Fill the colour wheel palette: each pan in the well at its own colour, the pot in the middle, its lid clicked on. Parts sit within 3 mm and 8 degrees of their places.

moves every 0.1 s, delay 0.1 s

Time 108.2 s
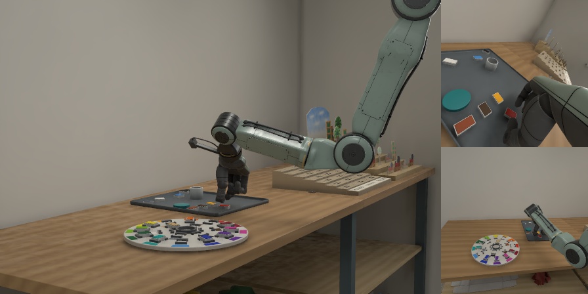C506 R504587709487599504535500594017t522531629i523581630m508553589r487549579e586545655

hold
R500500499501500500500
hold
hold
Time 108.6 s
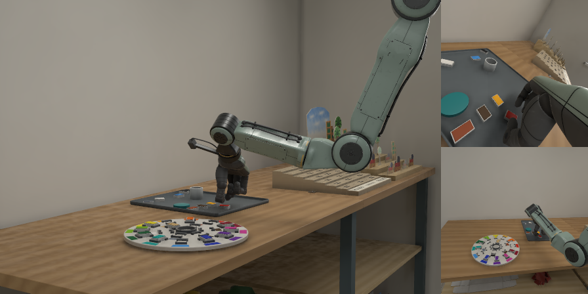C506 R504587710488599505537500593017t522531629i523581630m508553589r487549579e586544655

R500502500t500504500i501497500
R500504500t500505500i501495500
R500505500
R500505500500499500500
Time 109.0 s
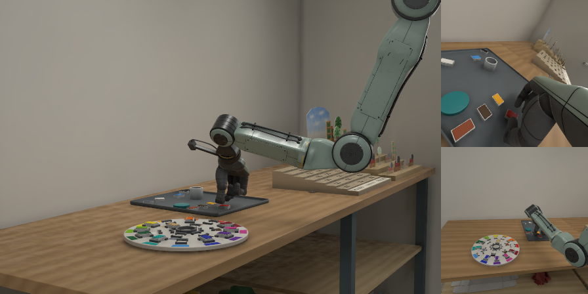C506 R504588710488599505537500593013t522534629i524579630m508553589r487549579e586544655

R500507500t500498500
R500508500t500500499i500498499m500500499r500500499
R500506500t500499500i499500500m500500501r500500501
R500504500t500499500
